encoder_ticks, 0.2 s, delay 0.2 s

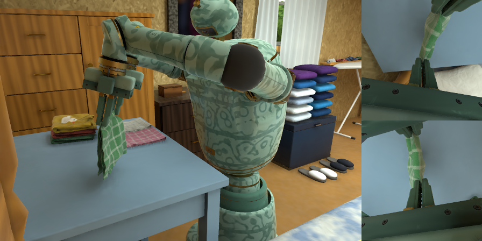R joints 121 4 -83 85 124 -114 59, 543 57 1009, 32 5 -95, 83 -49 26, 4. L joints 122 33 -87 92 129 -109 -26, 598 139 1009, 25 -9 -96, -83 49 -26, 5. Torso joints 191. Base. Camera 749 785 1204, -48 -83 -30, -86 50 -1
3427,2088,1099,3017,3464,748,2714,4,3433,2423,1059,3090,3517,807,1754,5,191,0,0,2048

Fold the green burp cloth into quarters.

3386,2080,1138,2993,3378,739,2527,6,3446,2472,1044,3159,3443,863,1904,6,191,0,0,2048
